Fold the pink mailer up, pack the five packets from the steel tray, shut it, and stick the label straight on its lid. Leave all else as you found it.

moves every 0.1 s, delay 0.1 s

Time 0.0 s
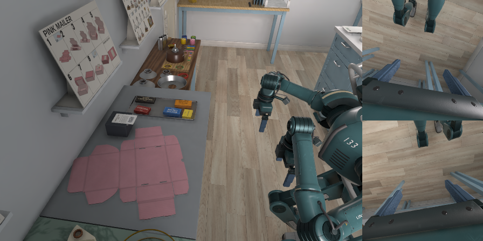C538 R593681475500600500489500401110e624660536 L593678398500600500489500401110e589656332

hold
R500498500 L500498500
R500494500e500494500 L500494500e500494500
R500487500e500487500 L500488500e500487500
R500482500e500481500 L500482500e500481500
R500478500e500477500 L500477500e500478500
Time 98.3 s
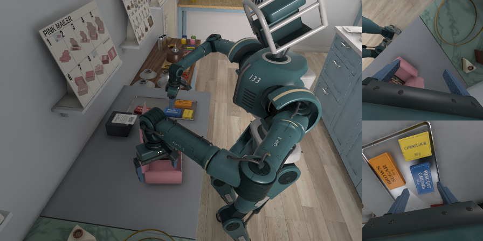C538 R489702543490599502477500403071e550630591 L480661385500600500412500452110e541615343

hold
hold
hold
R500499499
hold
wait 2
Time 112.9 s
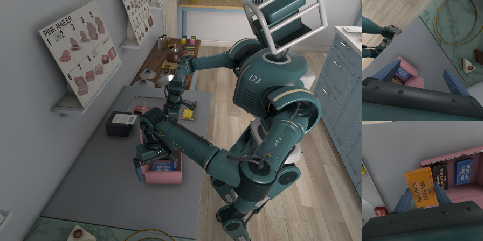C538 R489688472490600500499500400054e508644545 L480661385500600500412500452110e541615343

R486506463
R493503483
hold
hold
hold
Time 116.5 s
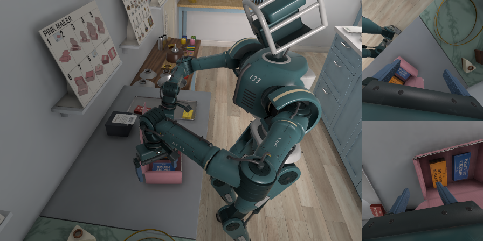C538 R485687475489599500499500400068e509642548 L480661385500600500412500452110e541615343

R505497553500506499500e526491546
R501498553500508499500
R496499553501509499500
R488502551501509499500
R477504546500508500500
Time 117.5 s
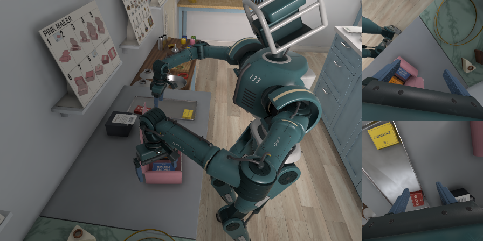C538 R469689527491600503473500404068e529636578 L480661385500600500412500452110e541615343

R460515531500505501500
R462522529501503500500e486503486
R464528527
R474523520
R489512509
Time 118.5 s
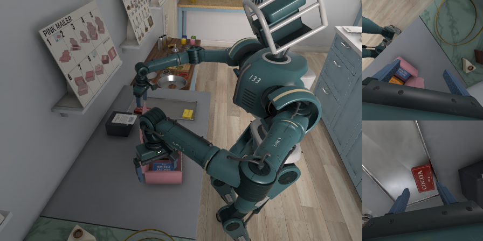C538 R445702547491599504465500406068e521639569 L480661385500600500412500452110e541615343

R491530501
R493531500
R498523500500500501500
R500512500
hold
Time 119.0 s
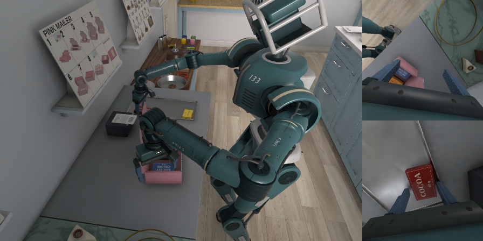C538 R443713548490599504465500406068e519644565 L480661385500600500412500452110e541615343

hold
R500504499501500499460
R500503498501500499460
R500503500501500499460
R501503502501501499460
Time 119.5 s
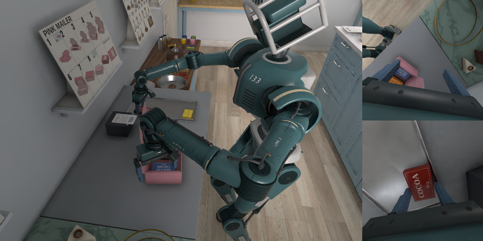C538 R442714546490599502466499406055e519644564 L480661385500600500412500452110e541615343

R502503503501501500490
R502503503502500500490
R501503503502500499490
R501501503501500499500
R501489503
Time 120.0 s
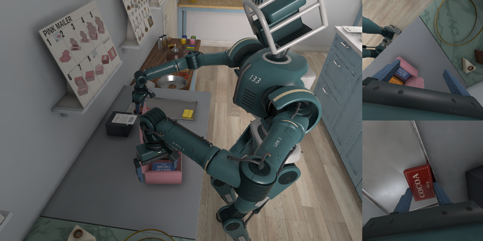C538 R442713546490599503465499406053e519644564 L480661385500600500412500452110e541615343

R501474502
R500458499
R501450499e499479509
R506450496e502478511
R513455490500499500500
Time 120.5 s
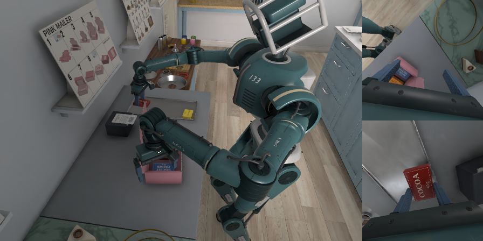C538 R443697547490599504465500406053e520637568 L480661385500600500412500452110e541615343

R525470481500497500500
R536486473500495499500
R541498469500495499500
R542502468499495499500
R543503467499495499500
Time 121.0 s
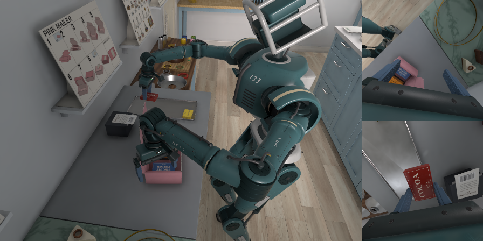C538 R458683535489599504471500404053e526633576 L480661385500600500412500452110e541615343

R543503467500495499500
R543504466500495499500
R540504465499494499500e499501499
R533504460499494499500
R525503454500493500500
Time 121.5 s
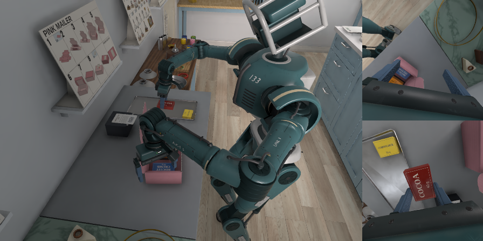C538 R480685517489599502481500402053e529635578 L480661385500600500412500452110e541615343

R515503449500492500500
R505502448499492499500
R500502447499492499500
R498503447500493500500
R497504447500496501500
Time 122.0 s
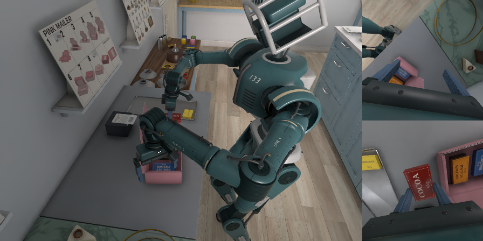C538 R487686489490600500495500400053e515640560 L480661385500600500412500452110e541615343

R496505447e481505452
R495505448e484501452
R494505448
R495505447
R495505447
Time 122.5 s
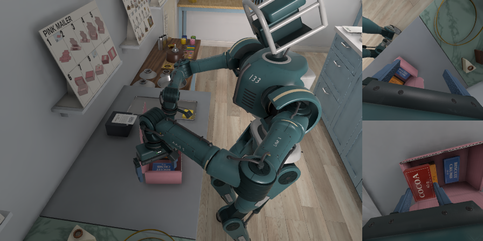C538 R484689460490599501499501400053e505643533 L480661385500600500412500452110e541615343

R494505448
R495505452
R497503470
hold
hold
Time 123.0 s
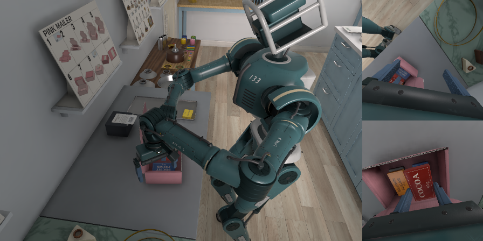C538 R482691435490599501499501400053e504643508 L480661384500600500412500452110e541615343

R500500501
R498503500
R490515501
R484528502e502506497
R488537501
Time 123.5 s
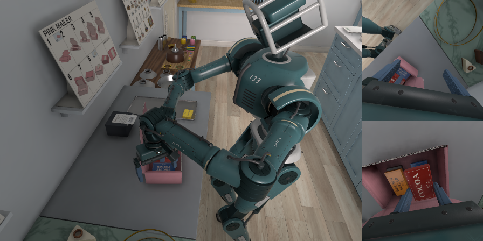C538 R480694435489599500499500400053e504644508 L480661385500600500412500452110e541615343

R496538500
R500529500
R500517500
R500508500
hold
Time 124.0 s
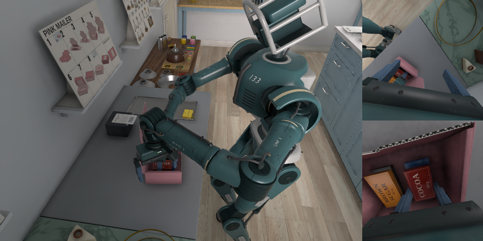C538 R477709435489599500499499400053e507649506 L480661385500600500412500452110e541615343

hold
R500507500501500500514
R500507500501500500512
R500505500
hold
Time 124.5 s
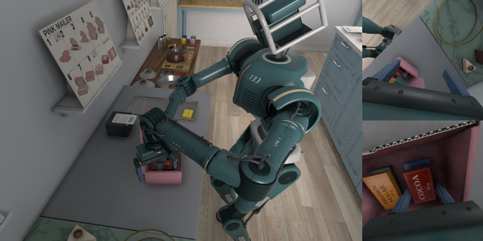C538 R477711435490599500499500400065e507650506 L480661385500600500412500452110e541615343

R500487501
R499466500
R502454506
R506455516e490480520
R510466528
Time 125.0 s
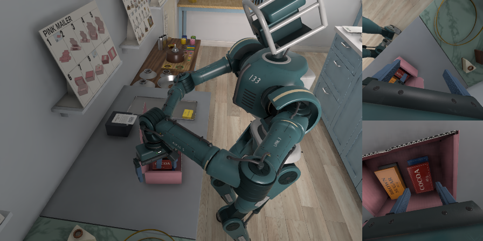C538 R477699436489599500499500400065e505646508 L480661385500600500412500452110e541615343

R515481540
R517492547
R518496549
R519497549
R519497549
